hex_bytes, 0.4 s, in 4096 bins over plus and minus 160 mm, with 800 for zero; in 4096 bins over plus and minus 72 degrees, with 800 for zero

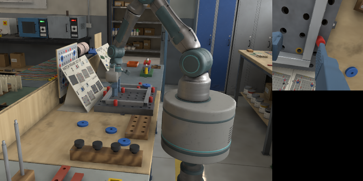R -112 491 1443, -2 99 -11, -14 -11 -98, 69. Base. Camera 598, 1 31 95, 100 -2 0

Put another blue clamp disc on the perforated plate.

57ED0D8A18038008013D0800800800
